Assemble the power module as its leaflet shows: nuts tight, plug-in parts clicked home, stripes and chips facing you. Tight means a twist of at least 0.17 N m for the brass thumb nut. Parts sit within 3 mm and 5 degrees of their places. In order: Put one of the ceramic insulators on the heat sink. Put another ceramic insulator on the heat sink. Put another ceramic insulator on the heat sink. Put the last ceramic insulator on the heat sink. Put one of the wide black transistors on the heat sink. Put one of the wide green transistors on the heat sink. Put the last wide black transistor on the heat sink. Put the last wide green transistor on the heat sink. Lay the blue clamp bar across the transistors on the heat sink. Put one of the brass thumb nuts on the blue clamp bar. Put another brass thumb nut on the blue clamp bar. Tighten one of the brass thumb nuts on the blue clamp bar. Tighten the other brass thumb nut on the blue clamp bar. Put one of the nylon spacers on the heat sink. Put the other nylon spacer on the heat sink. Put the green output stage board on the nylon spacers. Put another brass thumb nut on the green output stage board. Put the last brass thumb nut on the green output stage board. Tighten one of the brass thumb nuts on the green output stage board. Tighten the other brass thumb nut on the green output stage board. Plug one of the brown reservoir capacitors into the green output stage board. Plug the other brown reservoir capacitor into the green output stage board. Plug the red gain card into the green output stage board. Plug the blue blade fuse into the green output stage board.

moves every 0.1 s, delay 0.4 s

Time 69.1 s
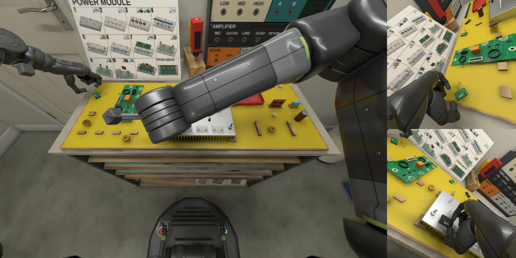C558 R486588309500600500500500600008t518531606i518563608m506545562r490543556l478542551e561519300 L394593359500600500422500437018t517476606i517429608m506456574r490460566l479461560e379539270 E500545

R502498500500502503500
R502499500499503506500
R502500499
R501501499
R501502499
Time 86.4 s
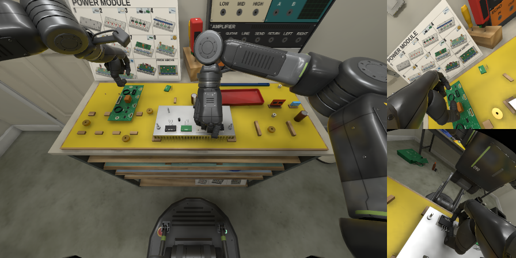C558 R517590309507600503495503400008t517530607i518562608m506545562r490543556l478541551e581544302 L442573349500600500500500400018t517476606i517430608m506457574r490460566l478461560e385517269 E500545

hold
R501501499
R501503499
R501503499
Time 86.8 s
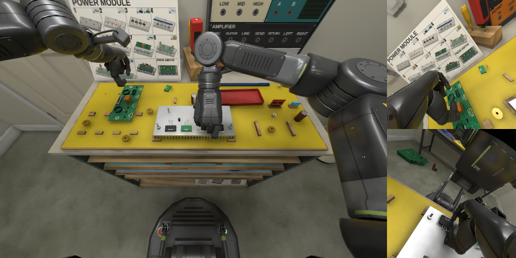C558 R517590309507600503495503400008t517530607i518562608m506545562r490543556l478541551e581545302 L442573349500600500500500400018t517476606i517430608m506457574r490460566l478461560e385517269 E500545

R501502499
hold
hold
Rt500504498i501495497 L501496499500499500500
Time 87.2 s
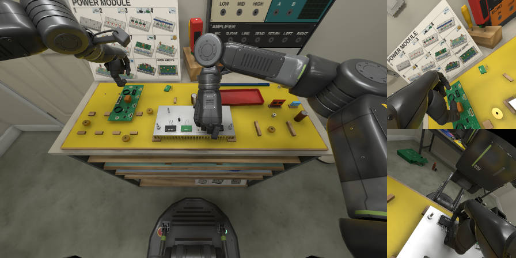C558 R517591309507600503495503400008t517530607i518562608m506545562r490543556l478541551e581545302 L442573349500600500500500400018t517476606i517430608m506457574r490460566l478461560e385517269 E500545

Rt500501499i500498499 L503493500500497500500
Rt500499500i500501500 L510498504500488500500
R501499499t500498500i500501500 L518506508500479500500
Rt500497500i500502500 L524513511500471500500
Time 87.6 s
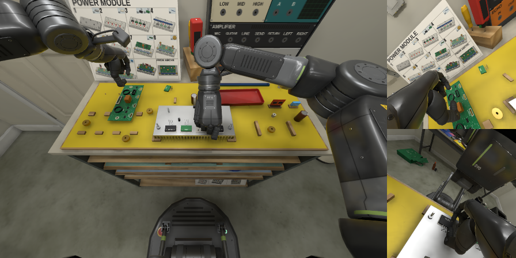C558 R517592309507600503495503400008t517530607i518562608m506545562r490543556l478541551e581546303 L442573349500600500500500400018t517476606i517430608m506457574r490460566l478461560e385517269 E500545

R501497499t500497500i500503500 L527515513500466501500e551489538
R500492499t499496501i499504500 L529515514500464501500e556492537
R501484499500501500500t499498500m500500501r500499501l500500501 L529515513501464500500e559499535
R503471502500505500500m500499505r500498504l500499503e503484498 L529516513500464500500
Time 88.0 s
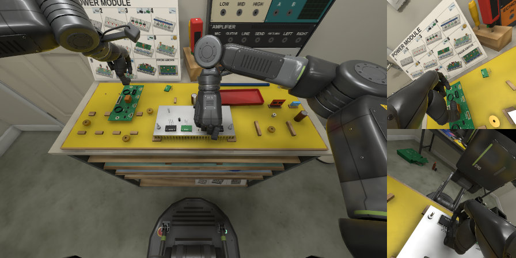C558 R517592309507600503495503400010t518529607i518563608m506545562r490543556l478541551e581546303 L446573351500600500517500401018t517476606i517430608m506457574r490460566l478461560e391515274 E500545

R505461508501511501500m500498507r500499504l501497504e507478496 L528516513500464500500
R511464517502523501500m500498508r500499507l501498505e517481492 L529517513501465500500e557528528
R516474525502535502500m500500506r500499505e526489489 L526520512501467500500e552537524
R519486529502541502500m500500504r500500503e530496487 L518520508500477500500
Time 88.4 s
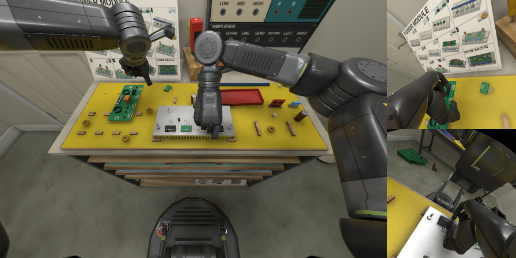C558 R517589308507600502495503400016t517525607i517567608m506545563r490543556l478541551e581544302 L457580357500600500563500422018t517476606i517430608m506457574r490460566l478461560e413512289 E500545

R519494530502542502500r500500502l500500502e530498486 L509518503500488500500
R518498529503542502500m500500502r500500502 L502509500
R518498530503542502500l500500502 L499502499
R518499530502542502500 L499499499500500500500
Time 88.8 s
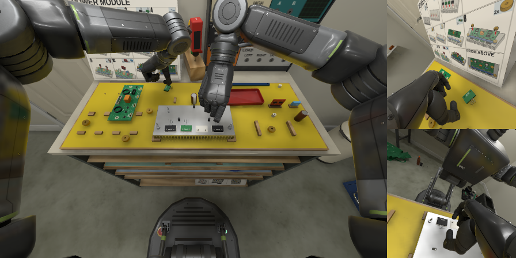C558 R521575315507600502464505407015t517525607i517568608m506543571r490541563l479539556e587537299 L468588363500600500593500462018t517476606i517430608m506457574r490460566l478461560e436522300 E500545

R518500530502542501500r500500501l501500501e523498484
R518500530502541501500e521494483 L499499500
R518499529502541501500
R517498529502541501500
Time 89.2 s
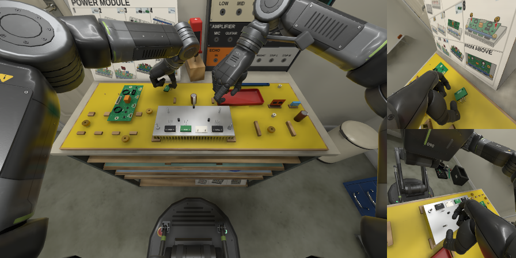C558 R528574327505600502421505439015t517525607i517568608m506543574r490541565l478539558e600536292 L471593364500600499596500473018t517476606i517430608m506457574r490460566l478461560e441526302 E500545

R517499529502542501500
R517499530502541501500e508490490
R517499530502542501500
R517498530502542501500
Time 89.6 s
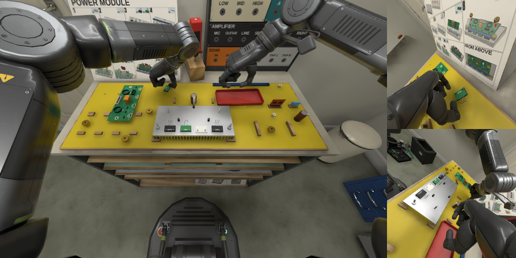C558 R537574342504600500400504503015t517525607i517568608m506543574r490541566l479539559e609535286 L471593364500600499596500473018t517476606i517430608m506457574r490460566l478461560e441526302 E500545

R517499529501542501500
R517501530501542500500
R516505529501541500500e484486510
R514517527501537500500
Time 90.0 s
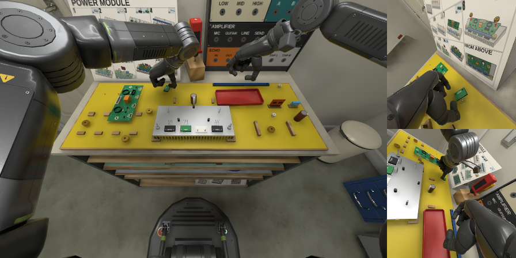C558 R545574355502600500420502560015t517525607i517568608m506543574r490541566l479539559e613531281 L471593364500600499596500473018t517476606i517430608m506457574r490460566l478461560e441527302 E500545

R513528523501532500500
R508533513500520499500
R502527504500508499500
R499516499
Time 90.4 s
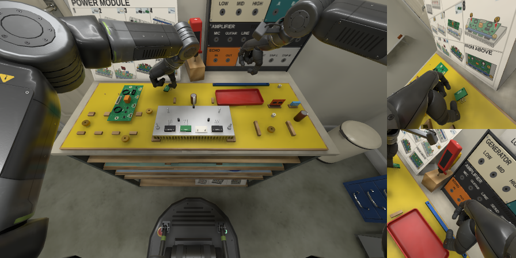C558 R552575368500600500469500595015t517525607i517568608m506543574r490541566l479539559e609527283 L471593364500600499596500473018t517476606i517430608m506457574r490460566l478461560e441527303 E500545

hold
hold
hold
hold
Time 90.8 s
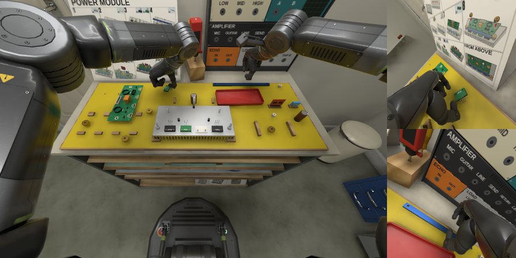C558 R556587374499600500500500600015t517525607i517568608m506543574r490541566l479539559e605529287 L471593364500600499596500473018t517476606i517430608m506457574r490460566l478461560e441526302 E500545

hold
R498499499 L498499499
R497499499
L498499499
hold
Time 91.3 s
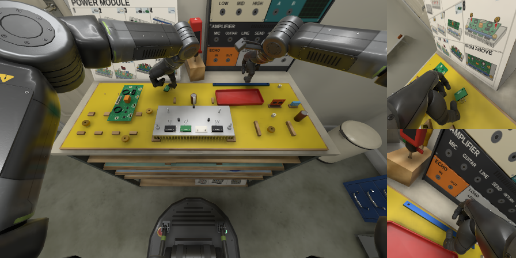C558 R556589374500600500500500600015t517525607i517568608m506543574r490541566l479539559e605530287 L471593364500600499596500473018t517476606i517430608m506457574r490460566l478461560e441526302 E500545

hold
hold
Rt501498504i500504506m500500504
Rt501489513i500516515m499503521
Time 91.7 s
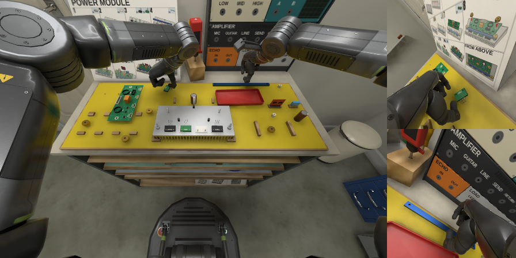C558 R556589374500600500500500600015t517525607i517568608m506543574r490541566l479539559e605530288 L470593364500600499596500473018t517476606i517430608m506457574r490460566l478461560e441526302 E500545

Rt500475517i504529516m498525542
Rt500469512i506531509m499549543
Rt500474503i505517502m501557527
Rt498486499i504507499m502536508
R499498499i502502500m501519501
hold
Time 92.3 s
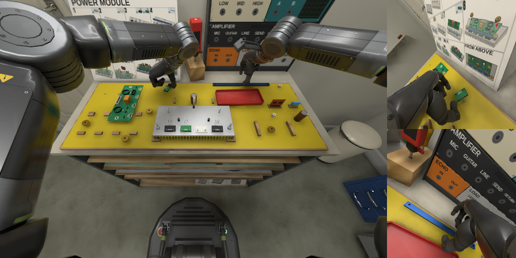C558 R556589374500600500500500600051t517508623i519592625m505555608r490541566l479539559e605530288 L470593364500600499596500473018t517476606i517430608m506457574r490460566l478461560e440526302 E500545

Rm500504500
hold
L499503499
L499510499
